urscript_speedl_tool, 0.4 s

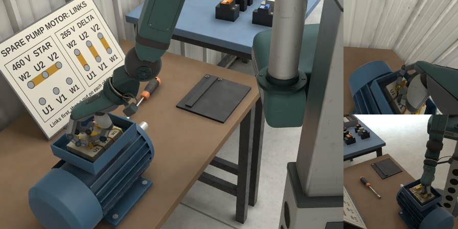R -229 665 708, -13 98 -16, -99 -11 12, 0, tips 9 38 106, 26 53 108, 7 45 70. Base. Camera 868, -4 64 77, 100 6 0

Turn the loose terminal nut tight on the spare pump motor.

speedl(in_tool([0.000, 0.000, 0.000, 0.00, 0.00, 0.00]), a=5)
rq_move(255)
set_thumb([0.003, -0.004, 0.000])
set_index([0.000, 0.000, 0.000])
set_middle([0.000, 0.000, 0.000])
set_base([0.000, 0.000, 0.000])
